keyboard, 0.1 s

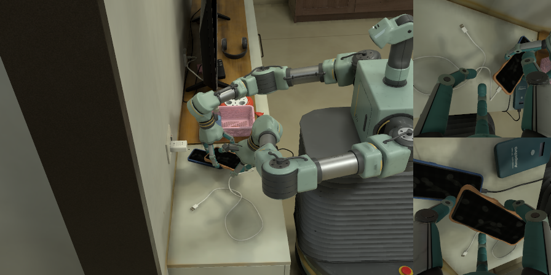R -30 1203 1369, 24 97 -4, 72 -20 -67, 96, tips 0 -61 149, 44 29 148, -47 27 147. L 26 1135 1213, -44 87 21, -53 -44 72, 68, tips 0 85 146, 18 -10 147, -18 -10 147. Base. Camera 1280, -4 63 77, 100 7 0

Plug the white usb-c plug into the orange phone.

R> d3 f2 s7 q4 j1 x15 L> a6 f1 s11 i1 q2
